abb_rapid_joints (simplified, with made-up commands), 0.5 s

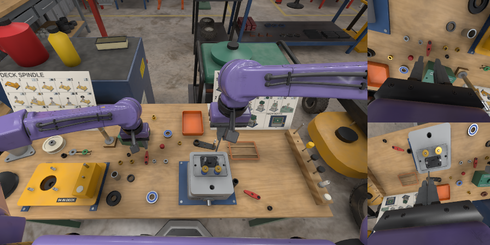R joints 135 38 59 122 -35 -88 95, 391 -112 296, 1 -1 -100, -2 100 -1, 5. L joints 93 52 72 115 -68 -90 95, 440 179 132, 0 0 -100, -7 100 0, 28. Torso joints 808. Base. Camera 124 1 715, 60 1 -80, 1 -100 0
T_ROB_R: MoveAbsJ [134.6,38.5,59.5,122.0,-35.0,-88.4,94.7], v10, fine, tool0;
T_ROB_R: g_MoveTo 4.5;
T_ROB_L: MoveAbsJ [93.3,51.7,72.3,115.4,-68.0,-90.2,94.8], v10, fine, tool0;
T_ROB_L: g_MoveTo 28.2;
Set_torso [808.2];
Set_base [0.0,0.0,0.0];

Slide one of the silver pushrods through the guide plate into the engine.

T_ROB_R: MoveAbsJ [131.7,30.6,60.9,121.6,-37.8,-81.6,98.5], v100, fine, tool0;
T_ROB_R: g_MoveTo 0.1;
T_ROB_L: MoveAbsJ [93.3,51.7,72.3,115.4,-68.1,-90.1,94.8], v10, fine, tool0;
